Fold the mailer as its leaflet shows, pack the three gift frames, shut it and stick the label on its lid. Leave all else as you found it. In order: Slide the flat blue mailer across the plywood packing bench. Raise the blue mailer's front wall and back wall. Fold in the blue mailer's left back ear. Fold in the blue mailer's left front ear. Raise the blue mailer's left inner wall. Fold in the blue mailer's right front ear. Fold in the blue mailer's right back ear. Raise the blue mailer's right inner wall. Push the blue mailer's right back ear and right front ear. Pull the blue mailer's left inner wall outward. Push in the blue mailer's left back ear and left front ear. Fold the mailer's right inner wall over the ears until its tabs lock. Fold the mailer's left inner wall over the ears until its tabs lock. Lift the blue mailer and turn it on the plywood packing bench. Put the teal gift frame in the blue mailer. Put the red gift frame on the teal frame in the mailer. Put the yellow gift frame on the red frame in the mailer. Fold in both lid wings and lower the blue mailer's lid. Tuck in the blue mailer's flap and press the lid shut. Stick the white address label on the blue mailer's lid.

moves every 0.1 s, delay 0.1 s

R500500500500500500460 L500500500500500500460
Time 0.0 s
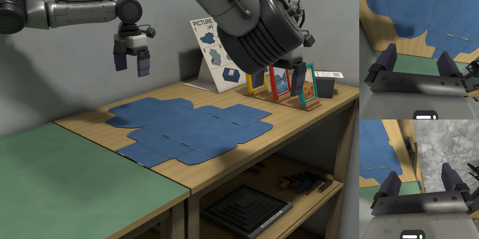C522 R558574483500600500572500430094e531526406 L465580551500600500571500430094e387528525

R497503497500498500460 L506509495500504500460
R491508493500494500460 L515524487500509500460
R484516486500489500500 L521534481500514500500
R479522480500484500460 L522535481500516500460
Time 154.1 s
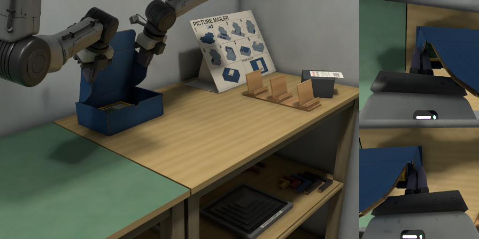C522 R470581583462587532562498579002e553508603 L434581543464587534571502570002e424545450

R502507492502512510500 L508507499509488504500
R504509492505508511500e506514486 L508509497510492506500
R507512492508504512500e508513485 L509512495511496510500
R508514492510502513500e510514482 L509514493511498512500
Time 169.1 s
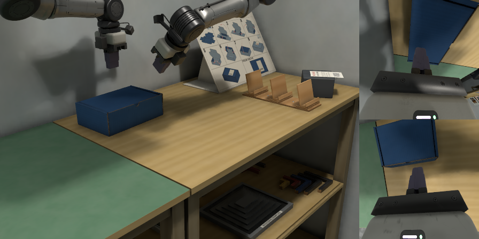C522 R484577551452577543567500575000e565521584 L446581573500600500575500433000e402517507

B501496494
B501487485
L501500502 B501477474
B502468464
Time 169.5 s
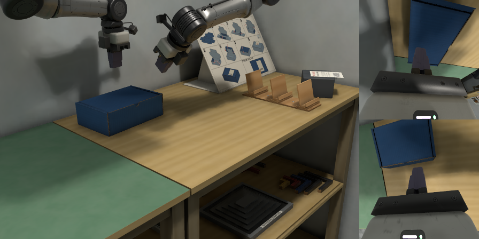C522 R490577554454577545570500572000e572521585 L453581578500600500572500431000e406517514

B504459454
B506451445
B508444437
B512439431
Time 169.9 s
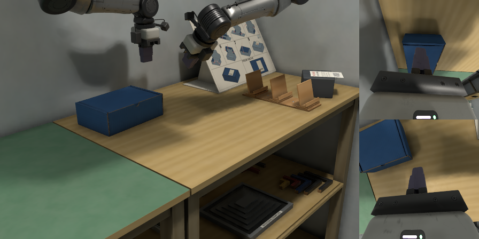C522 R510577566460577550578500562000e591521586 L477581595500600500562500422000e419517533

B516435427
B520433425
B524434424
B528436424
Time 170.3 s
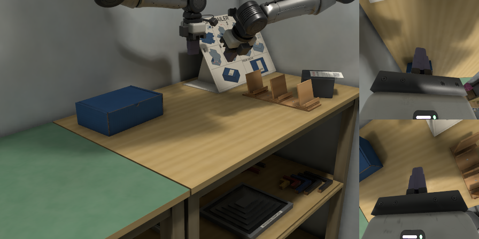C522 R545577584472577558590500544000e627521585 L518581620500600500544500410000e448517570

B530440427
B531444430
B531451436
R499500499 B530459443
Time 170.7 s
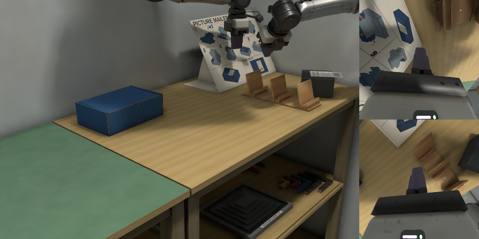C522 R582577601486577563598500522000e666521581 L564581641500600500522500402000e489517613

B527466451
B523473459
B518481469
B512488480
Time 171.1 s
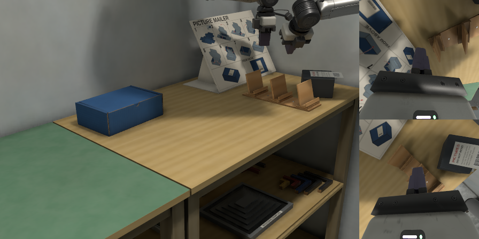C522 R599577608494577564600500509000e681521577 L587581650500600500509500400000e509517631

B505495492
hold
hold
hold
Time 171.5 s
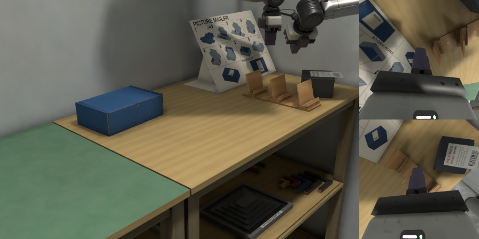C522 R601577608495577564600500508000e683521577 L589581650500600500508500400000e512517633

hold
hold
hold
R504500500502498498500
R508499500505495496500
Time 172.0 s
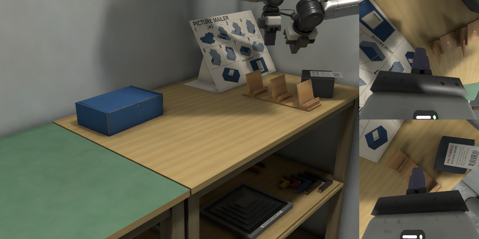C522 R601577608495577564600500508000e682521577 L589581650500600500508500400000e511517633

R514498501509492494500
R517498501511490493500
R519499501512488492500
R519499501512488491530
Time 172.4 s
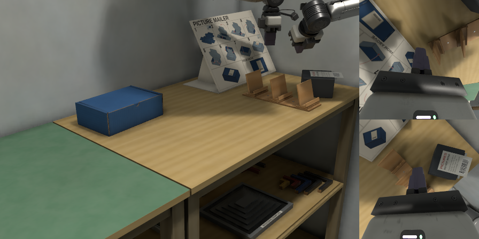C522 R607576608493568573597489520000e688516575 L589581650500600500508500400000e511517633

R518498500513489491500
R518498500513489492500
R518498500512489492500e512486500
R518498501512489492500
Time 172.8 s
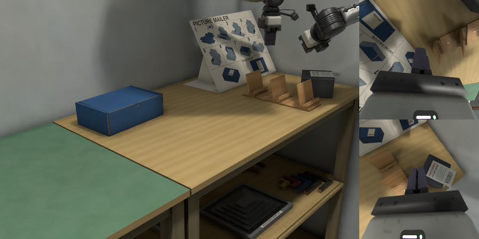C522 R614576608489557582592474531007e692512574 L589581650500600500508500400000e511517633

R518498501512489491500
R518498500512489491500
R517498500512488492500
R518498500512488492500
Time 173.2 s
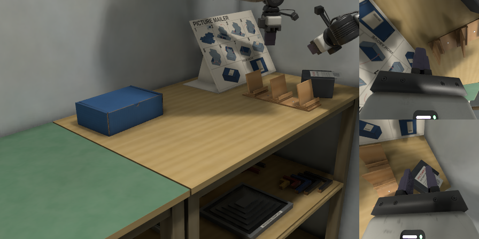C522 R622574609480542589580454540030e697505573 L589581650500600500508500400000e511517633

R518498499512489492500
R517498500512489492500
R516499500512489492500
R517501500512489491500
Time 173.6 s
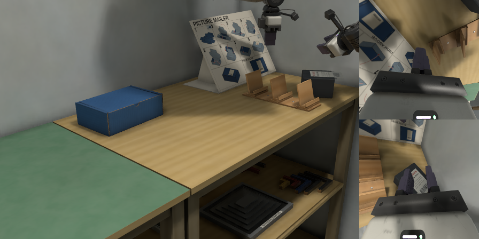C522 R629574608469529590566438543030e700500572 L589581650500600500508500400000e511517633

R517503499512489491500
R516504499512489492500
R516505499513489492500
R515506499512489492500
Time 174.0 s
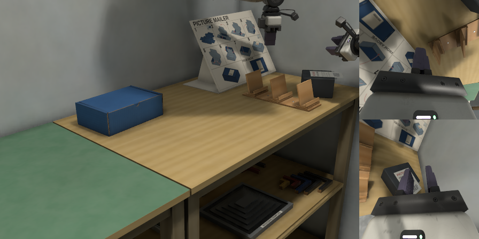C522 R636575608457518588550423540030e701499572 L589581651500600500508500400000e511517633

R515507499512489491500
R515507499512489491500e499501506
R515506499512489492500e498501507
R515507499512489492500
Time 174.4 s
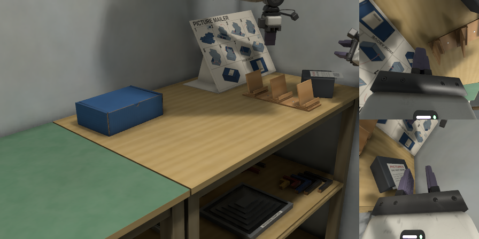C522 R643578607445509583533411532030e701499574 L589581650500600500508500400000e511517633

R516507498512489492500
R516507498512489491500
R516507498512489491500
R515508498512489492500
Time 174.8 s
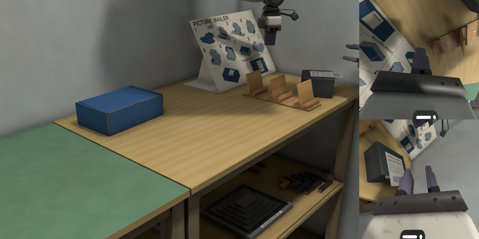C522 R650581606432503574517404520030e700500576 L589581650500600500508500400000e511517633

R515508498512488492500
R515507498512489492500
R513506499510491493500
R508505499507494495500
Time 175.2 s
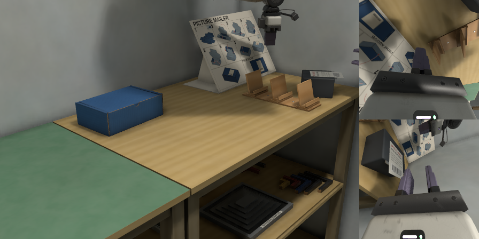C522 R656584605421500562504400504030e698503577 L589581651500600500508500400000e511517633

R504503499503497497500
R502501499501499499500
R501500500
hold
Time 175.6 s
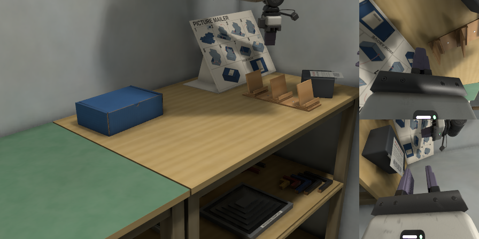C522 R658585605419500558500400500030e698503578 L589581650500600500508500400000e511517633

hold
hold
R500523502
R498544504
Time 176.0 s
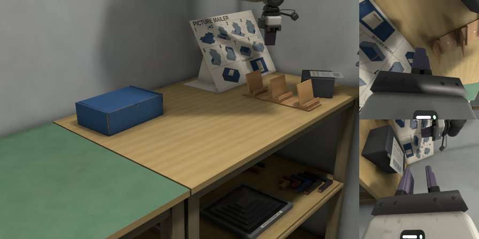C522 R658585605419500558500400500030e698503578 L589581651500600500508500400000e511517633

R485547510
R478536516
R480520516
R486507511500500500492
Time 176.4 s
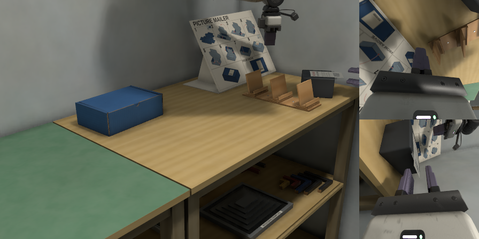C522 R652603610419500558500400500030e683520579 L589581651500600500508500400000e511517633

R492501506
R495500503
R497500501
hold
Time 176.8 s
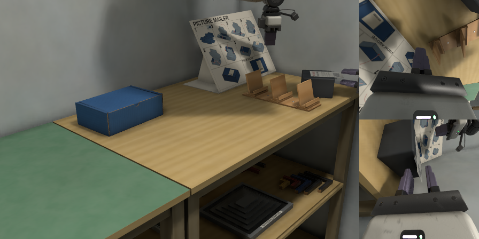C522 R649603612419500558500400500022e680522581 L589581651500600500508500400000e511517633

R501500500500501500492
R500500500
R500500500500500500494
hold
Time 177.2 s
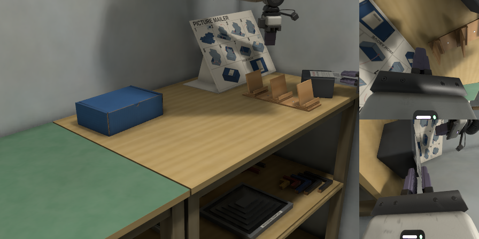C522 R649603612419500559500400500006e680522581 L589581650500600500508500400000e511517633

R500500500500500500497
hold
hold
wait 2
R499496500
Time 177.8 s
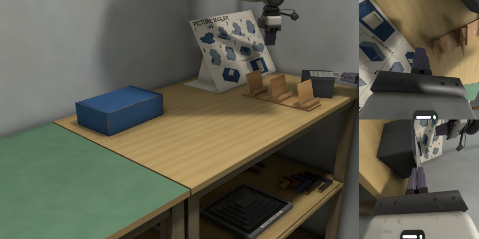C522 R649603613419500559500400500000e680522581 L589581651500600500508500400000e511517633

R500490499
R501477497
R504465494
R506459490
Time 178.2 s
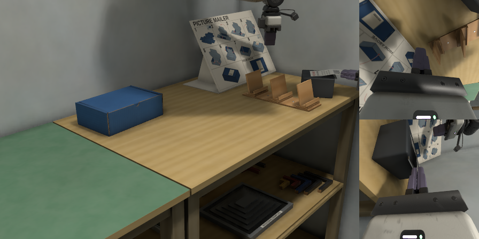C522 R649599612419500559500400500000e686517581 L589581651500600500508500400000e511517633

R504460485
R501463480500499500500
R500467478
R501479486
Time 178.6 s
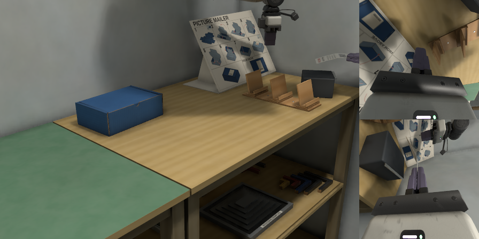C522 R650582606419500559500400500000e699501578 L589581651500600500508500400000e511517633

R500492495
hold
hold
B499500500
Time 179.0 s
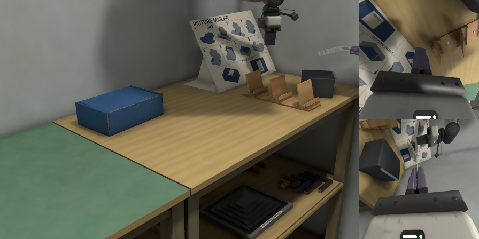C522 R650577602419500558500400500000e702496576 L589581651500600500508500400000e511517633

B497503503
B492508507
B485514512
R499501498 B479520516
